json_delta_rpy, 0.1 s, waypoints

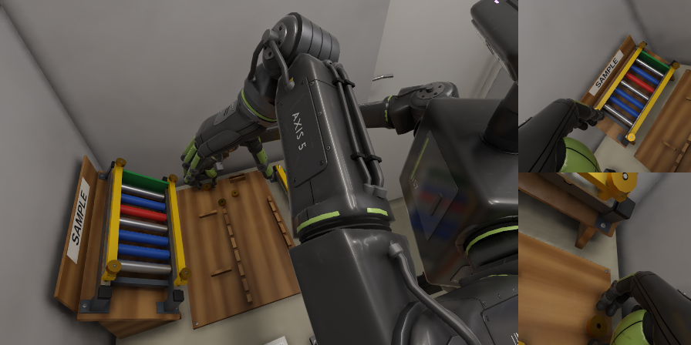R 688 -268 25, 1 0 -100, 100 9 1, 35, tips 15 22 124, 24 72 126, 6 72 125, -10 40 66, -21 39 60. L 456 90 459, 0 0 -100, -100 0 0, 96, tips 15 12 123, 21 -106 124, 4 -106 125, -13 -107 122, -28 -104 102. Base. Camera 343 417 782, 15 -70 -70, -99 -14 -6

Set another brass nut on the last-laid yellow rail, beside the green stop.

{"right": {"position": {"x": -0.8, "y": 0.0, "z": -8.2}, "rotation": {"roll": -0.5, "pitch": 0.4, "yaw": 0.5}, "thumb": {"thumb_x": 0.1, "thumb_y": -0.4, "thumb_z": 0.0}, "index": {"index_x": 0.0, "index_y": -0.1, "index_z": 0.0}, "middle": {"middle_x": 0.0, "middle_y": -0.1, "middle_z": 0.0}, "ring": {"ring_x": 0.0, "ring_y": -0.1, "ring_z": -0.1}, "little": {"little_x": 0.2, "little_y": 0.1, "little_z": 0.0}}, "left": {"position": {"x": -0.8, "y": -0.3, "z": 0.3}, "rotation": {"roll": 0.0, "pitch": -0.1, "yaw": 0.0}}, "base": {"forward": 0.6, "left": -0.3, "turn_left": 0.1}}
